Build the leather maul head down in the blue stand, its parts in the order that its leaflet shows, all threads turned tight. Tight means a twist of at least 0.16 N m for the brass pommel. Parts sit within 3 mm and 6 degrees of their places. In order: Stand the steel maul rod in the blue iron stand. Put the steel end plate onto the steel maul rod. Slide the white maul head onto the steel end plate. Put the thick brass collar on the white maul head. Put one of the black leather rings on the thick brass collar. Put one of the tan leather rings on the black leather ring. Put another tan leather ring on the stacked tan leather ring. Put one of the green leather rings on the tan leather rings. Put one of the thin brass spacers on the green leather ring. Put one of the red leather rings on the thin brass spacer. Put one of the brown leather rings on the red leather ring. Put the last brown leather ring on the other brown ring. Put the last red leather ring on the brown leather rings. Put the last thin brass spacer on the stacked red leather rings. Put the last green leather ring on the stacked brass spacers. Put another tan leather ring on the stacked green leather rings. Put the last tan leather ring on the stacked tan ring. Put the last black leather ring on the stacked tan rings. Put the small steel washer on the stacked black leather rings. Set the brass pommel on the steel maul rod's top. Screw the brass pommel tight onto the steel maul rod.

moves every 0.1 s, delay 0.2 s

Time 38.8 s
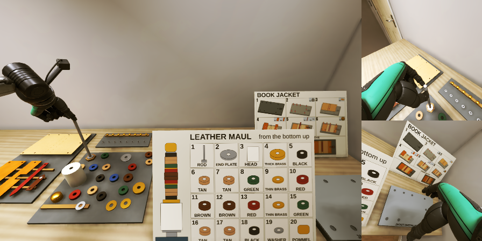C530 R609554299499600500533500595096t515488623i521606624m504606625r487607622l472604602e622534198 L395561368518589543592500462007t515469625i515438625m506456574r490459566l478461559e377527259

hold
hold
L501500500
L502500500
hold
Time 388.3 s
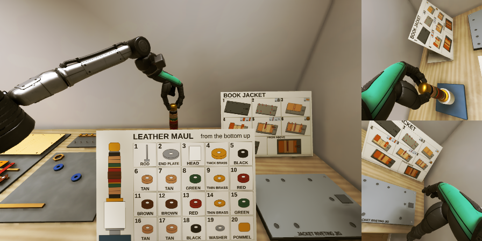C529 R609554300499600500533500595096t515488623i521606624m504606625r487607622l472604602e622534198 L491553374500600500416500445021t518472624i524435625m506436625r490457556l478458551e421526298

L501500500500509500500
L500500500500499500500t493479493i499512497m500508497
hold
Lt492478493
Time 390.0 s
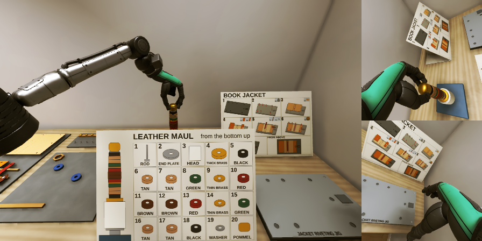C529 R609554300499600500533500595096t515488623i521606624m504606625r487607622l472604602e622534198 L491553374500600500414500449024t518473625i524434626m506435625r490457556l478458551e422526298

Lt499503500i500496500m500496500
L500500500t498509500i500491500m501490500r500501502l500502504
Lt498514500i500487500m501486500r500502506l500501503
Lr500502506l501502506
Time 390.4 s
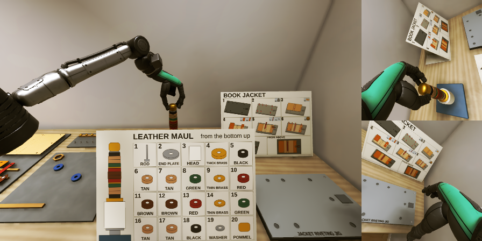C529 R609554300499600500533500595096t515488623i521606624m504606625r487607622l472604602e622534198 L491553374500600500414500449034t517478625i524429626m506429625r490458557l478459552e422526299

Lt499506499i499494499r500500502l501501504
Lr500501503l500500503
Lr500501503l500500502
hold
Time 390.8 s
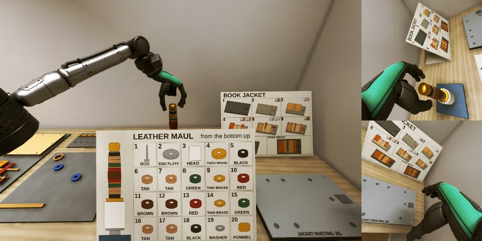C529 R609554300499600500533500595096t515488623i521606624m504606625r487607622l472604602e622534198 L491553374500600500414500449055t515488624i524418625m507418625r490459562l478461557e422527299

Lr500500502
Ll501500501
L500499500
L500492500
L500483499
L498473494
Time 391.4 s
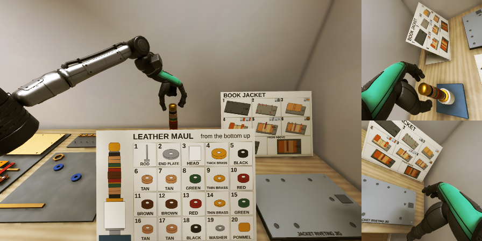C529 R609554300499600500533500595096t515488623i521606624m504606625r487607622l472604602e622534198 L491553374500600500414500449055t515488624i524418625m507418625r490460566l479461559e422526299

L496466487
L491468473e479487489
L486479459e463490483
L484487457
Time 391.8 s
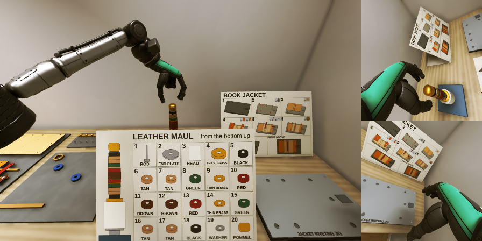C529 R609554300499600500532500595096t515488623i521606624m504606625r487607622l472604602e622534198 L490541370500600501414500449055t515488624i524418625m507418625r490460566l479461559e420521296

L486493463
L492494477
L498498490
hold
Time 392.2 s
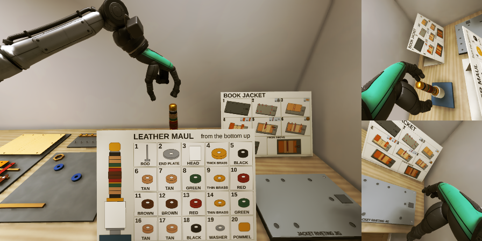C529 R609554300500600500532500595096t515488623i521606624m504606625r487607622l472604602e622534198 L484535354500600501414500449055t515488624i524418625m507418625r490460566l479461559e407520290

hold
hold
L499500500
L499500500
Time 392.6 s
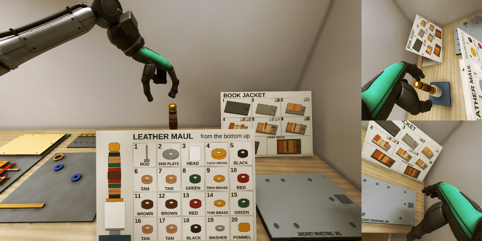C529 R609554300499600500533500595096t515488623i521606624m504606625r487607622l472604602e622534198 L484535353500600501414500449055t515488624i524418625m507418625r490460566l479461559e406520290

L498500500
hold
hold
hold
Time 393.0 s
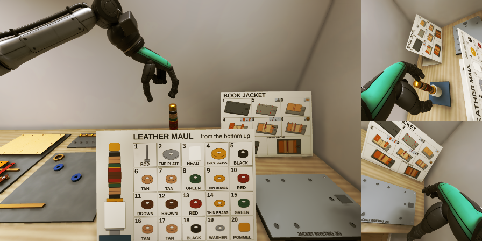C529 R609554300499600500533500595096t515488623i521606624m504606625r487607622l472604602e622534198 L484535353500600500414500449055t515488624i524418625m507418625r490460566l479461559e406520290

hold
hold
hold
hold
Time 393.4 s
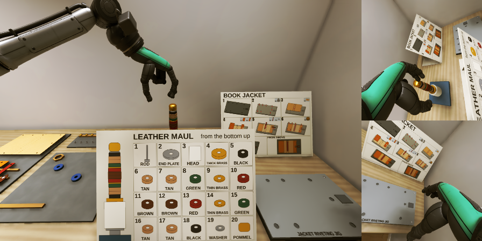C529 R609554300499600500533500595096t515488623i521606624m504606625r487607622l472604602e622534198 L484535353500600500414500449055t515488624i524418625m507418625r490460566l479461559e406520290

hold
hold
hold
hold
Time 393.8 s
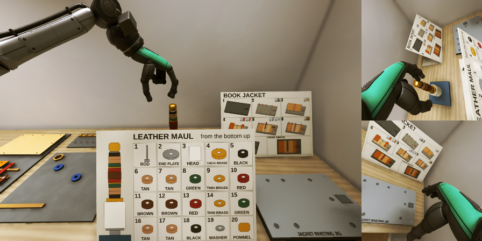C529 R609554300499600500533500595096t515488623i521606624m504606625r487607622l472604602e622534198 L484535353500600500414500449055t515488624i524418625m507418625r490460566l479461559e406520290

done
